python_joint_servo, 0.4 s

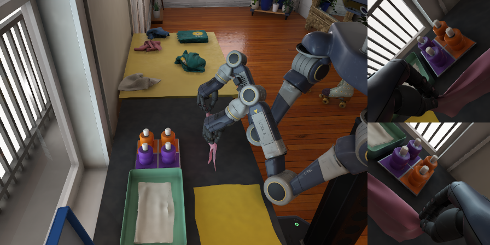R joints -22 41 59 119 -9 -115 -53, 433 -296 162, 0 0 -100, 99 16 0, 0, tips 16 39 123, 24 50 125, 7 51 124, -11 43 56, -22 42 51. L joints -29 40 -27 98 -9 -107 42, 432 -97 163, 0 0 -100, -99 14 0, 0, tips 14 -36 126, 24 -49 125, 6 -51 126, -10 -43 56, -22 -42 51. Torso joints 555. Base. Camera 579 713 848, -4 -80 -60, -100 5 0
right.servo_j([-0.383, 0.715, 1.036, 2.079, -0.150, -2.000, -0.926])
right.gripper.move(0.000)
right.move_thumb(0.016, 0.039, 0.123)
right.move_index(0.024, 0.050, 0.125)
right.move_middle(0.007, 0.051, 0.124)
right.move_ring(-0.011, 0.043, 0.056)
right.move_little(-0.022, 0.042, 0.051)
left.servo_j([-0.502, 0.701, -0.476, 1.706, -0.161, -1.872, 0.725])
left.gripper.move(0.000)
left.move_thumb(0.014, -0.036, 0.126)
left.move_index(0.024, -0.049, 0.125)
left.move_middle(0.006, -0.051, 0.126)
left.move_ring(-0.010, -0.043, 0.056)
left.move_little(-0.022, -0.042, 0.051)
torso.move(0.555)
base.move(0.000, 0.000, 0.000)

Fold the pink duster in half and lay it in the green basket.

right.move_thumb(0.017, 0.053, 0.118)
right.move_index(0.021, 0.044, 0.122)
right.move_middle(0.005, 0.045, 0.122)
right.move_little(-0.022, 0.041, 0.052)
left.servo_j([-0.503, 0.701, -0.475, 1.707, -0.161, -1.873, 0.725])
left.move_thumb(0.017, -0.061, 0.117)
left.move_index(0.021, -0.039, 0.122)
left.move_middle(0.006, -0.042, 0.121)
left.move_ring(-0.011, -0.043, 0.056)
